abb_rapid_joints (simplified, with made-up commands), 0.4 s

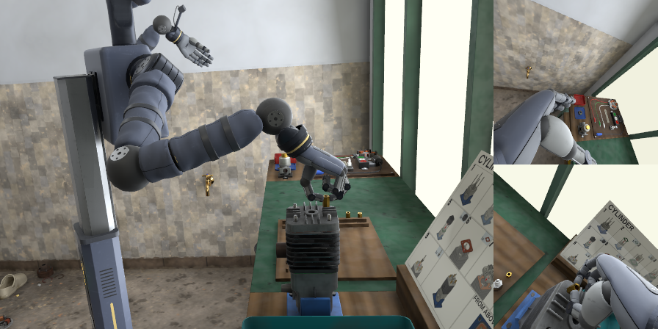R joints -46 45 68 107 63 -71 1, 273 -651 247, 0 0 -100, 89 -46 0, 2, tips 18 34 106, 19 58 108, 6 44 63, -10 42 56, -22 42 51. L joints 41 80 1 126 74 -91 123, 478 371 555, 64 -54 -54, -44 -84 32, 96, tips 15 12 123, 21 -106 124, 4 -106 125, -13 -107 122, -28 -104 102. Torso joints 862. Base. Camera -273 -1347 576, 45 86 -26, 88 -48 -7
T_ROB_R: MoveAbsJ [-46.1,44.6,67.5,107.4,63.0,-71.4,1.1], v10, fine, tool0;
T_ROB_R: g_MoveTo 1.9;
T_ROB_R: Set_thumb [17.8,34.1,105.9];
T_ROB_R: Set_index [19.0,57.6,108.0];
T_ROB_R: Set_middle [6.3,44.5,63.1];
T_ROB_R: Set_ring [-10.2,41.8,56.4];
T_ROB_R: Set_little [-21.8,41.6,51.2];
T_ROB_L: MoveAbsJ [41.4,80.0,1.1,125.5,73.5,-90.9,122.5], v10, fine, tool0;
T_ROB_L: g_MoveTo 96.0;
T_ROB_L: Set_thumb [15.0,12.0,123.1];
T_ROB_L: Set_index [21.1,-105.6,124.2];
T_ROB_L: Set_middle [3.9,-106.2,125.3];
T_ROB_L: Set_ring [-12.6,-106.9,121.5];
T_ROB_L: Set_little [-28.2,-104.4,102.2];
Set_torso [862.2];
Set_base [0.0,0.0,0.0];

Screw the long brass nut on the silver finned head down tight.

T_ROB_R: MoveAbsJ [-37.5,47.7,55.3,116.2,29.8,-94.1,59.3], v150, fine, tool0;
T_ROB_R: g_MoveTo 0.0;
T_ROB_R: Set_thumb [18.7,42.3,102.3];
T_ROB_R: Set_index [20.6,48.6,103.5];
T_ROB_R: Set_middle [6.3,44.5,63.5];
T_ROB_R: Set_ring [-10.6,42.1,56.2];
T_ROB_R: Set_little [-21.4,41.2,50.7];
T_ROB_L: MoveAbsJ [42.5,79.8,0.0,125.3,73.4,-91.1,122.5], v20, fine, tool0;
